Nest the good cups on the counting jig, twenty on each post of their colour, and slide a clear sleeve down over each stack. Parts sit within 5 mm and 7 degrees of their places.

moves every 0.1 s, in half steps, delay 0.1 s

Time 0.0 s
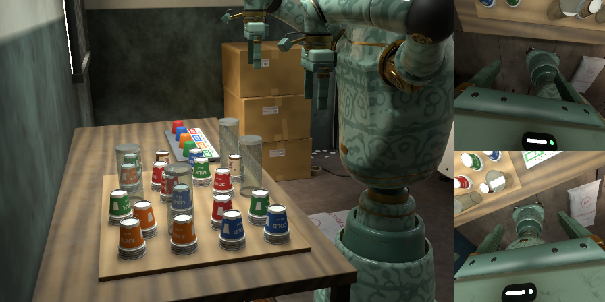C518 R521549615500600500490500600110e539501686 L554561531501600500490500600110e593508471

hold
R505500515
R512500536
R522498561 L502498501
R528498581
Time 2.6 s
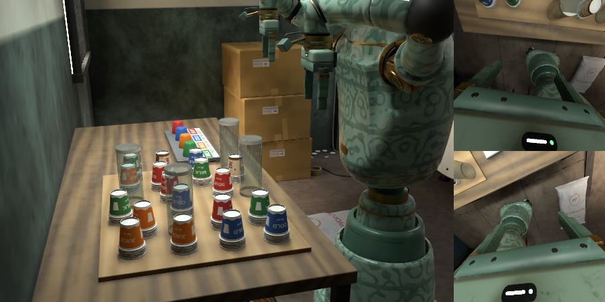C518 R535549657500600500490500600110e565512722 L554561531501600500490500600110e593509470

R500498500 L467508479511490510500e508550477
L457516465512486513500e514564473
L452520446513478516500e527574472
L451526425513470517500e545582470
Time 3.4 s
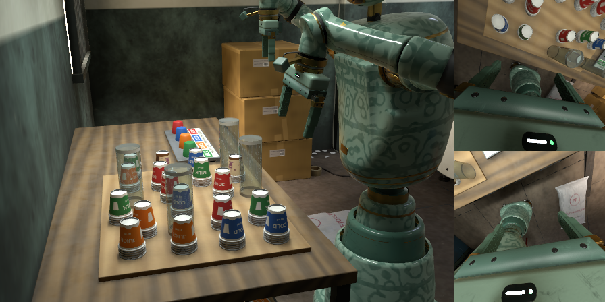C518 R535549657500600500490500600110e565512722 L538571503478597509455482588110e611537461

Re502498501 L540534333481448506500e596528505
L559524338476452502500e587510513
L567512358473458499500e576498515
L563502385475466497500e563490514
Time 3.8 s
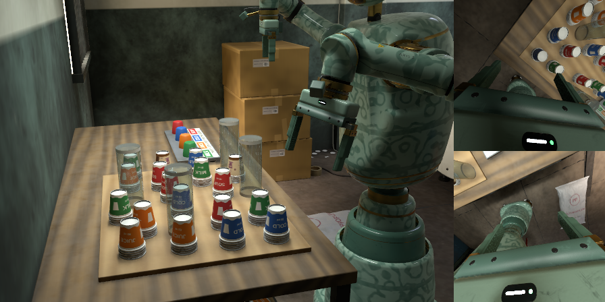C518 R535549657500600500490500600110e565511722 L546578468475596487427491568110e631540462

L554498417481476495500e543488511
L533496450489486496500
L514498480494494498500
L504498495
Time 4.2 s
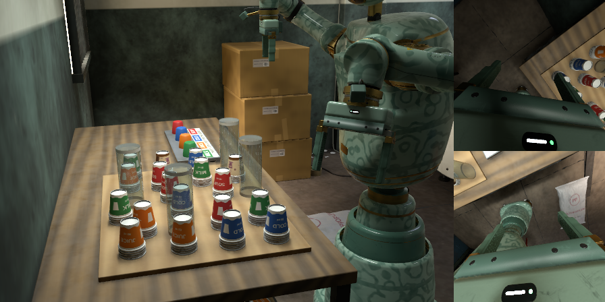C518 R535549657500600500490500600110e565511722 L555578453481594473418500557110e637539464

hold
hold
hold
B502499497
B506496492
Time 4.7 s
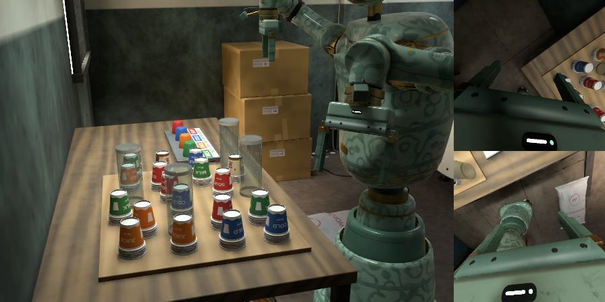C518 R535549657500600501490499600110e565511722 L556578453481594472418500557110e636539464

B511493486
B515491481
B519489475
B523486471
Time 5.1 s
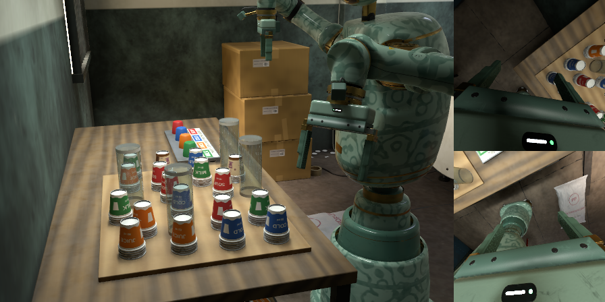C518 R532549664500600501495499600110e565511729 L543578459480594473420500560110e622539467

B526484467
B528482464
B529482462
B529481461
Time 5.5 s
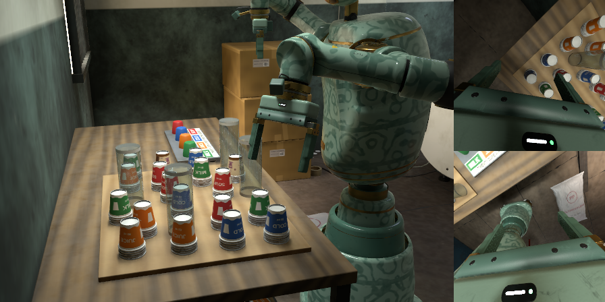C518 R527549680500600501505499600110e567511741 L517578475477594475427500568110e595539475

B529481462
B529482463
B527483465
B524485468
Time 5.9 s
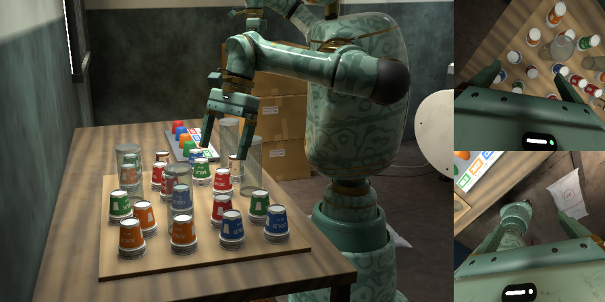C518 R524549698500600500517500599110e570511754 L490577495474594478435500576110e569539486

B521487472
B518489477
B514492483
B509495489
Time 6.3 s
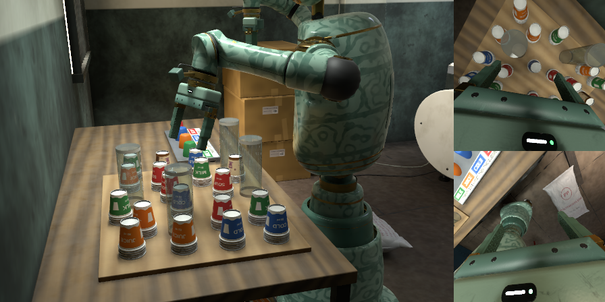C518 R523549711500600500524500597110e573511762 L474577511473594480441500581110e553539495

B504497495
hold
hold
hold
